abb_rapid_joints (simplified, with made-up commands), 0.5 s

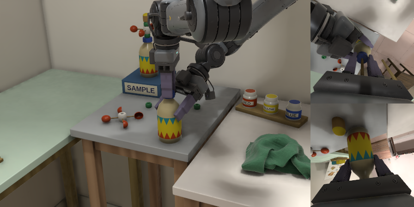R joints -11 11 -8 67 -53 -5 -26, 308 -76 87, 29 78 -55, -94 35 0, 65. L joints 3 -5 -51 78 4 -84 60, 307 -76 149, 0 0 -100, -24 97 0, 33. Torso joints 757. Base. Camera -145 859 571, 43 -81 -40, -89 -45 -4
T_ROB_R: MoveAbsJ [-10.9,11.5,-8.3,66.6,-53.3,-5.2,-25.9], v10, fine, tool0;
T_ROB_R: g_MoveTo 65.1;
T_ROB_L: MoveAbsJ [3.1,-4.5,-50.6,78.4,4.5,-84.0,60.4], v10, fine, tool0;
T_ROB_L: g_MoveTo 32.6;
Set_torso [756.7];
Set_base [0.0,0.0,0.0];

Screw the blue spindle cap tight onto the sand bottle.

T_ROB_R: MoveAbsJ [-10.8,11.5,-8.4,66.3,-53.5,-4.8,-26.1], v10, fine, tool0;
T_ROB_R: g_MoveTo 55.5;
T_ROB_L: MoveAbsJ [6.8,-3.0,-48.9,76.8,-25.1,-82.9,25.8], v30, fine, tool0;
T_ROB_L: g_MoveTo 0.2;
Set_base [-0.3,-0.2,0.0];
